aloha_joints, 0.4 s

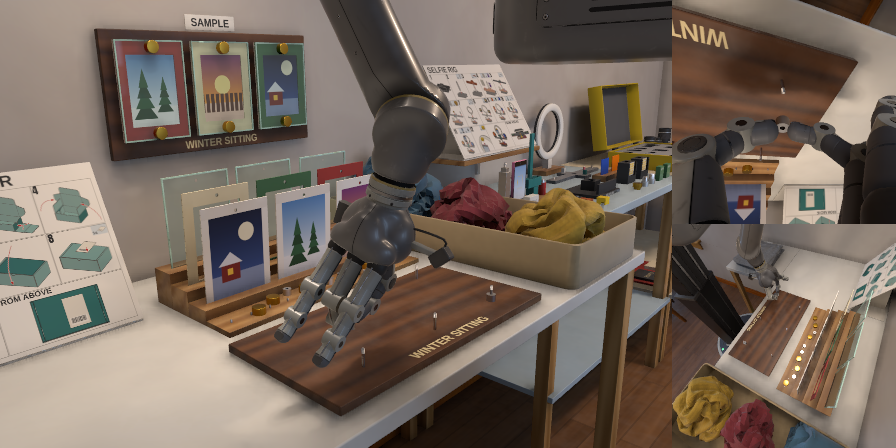R joints -7 66 -1 140 7 -50 -61, 371 46 79, 29 9 -95, 5 99 11, 8, tips 0 -18 158, 30 108 170, 0 14 160, -30 106 171. Torso joints 986. Camera 16 666 401, 50 -83 -25, -86 -51 -3
[-0.123, 1.149, -0.021, 2.446, 0.123, -0.881, -1.069, 0.06, 0.000, -0.018, 0.158, 0.030, 0.108, 0.170, 0.000, 0.014, 0.160, -0.030, 0.106, 0.171, 0.986]

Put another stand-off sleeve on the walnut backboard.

[-0.128, 1.175, -0.012, 2.482, 0.151, -0.951, -1.057, 0.00, 0.000, -0.015, 0.156, 0.030, 0.113, 0.167, 0.000, 0.010, 0.158, -0.030, 0.112, 0.167, 0.986]
